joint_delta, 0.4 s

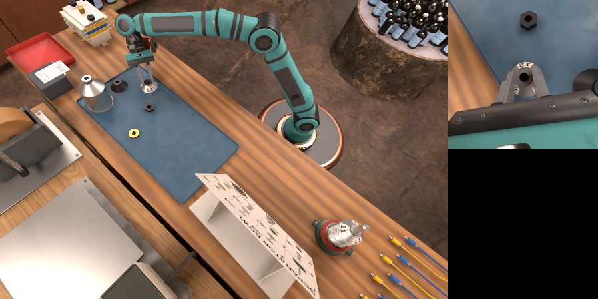R joints 39 32 68 35 100 60, 787 -424 44, 10 64 -76, 99 -15 0, 30. Base. Camera 961 377 874, -31 -35 -88, -84 53 8

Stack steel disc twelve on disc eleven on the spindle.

R499494484503518514490 B500500500
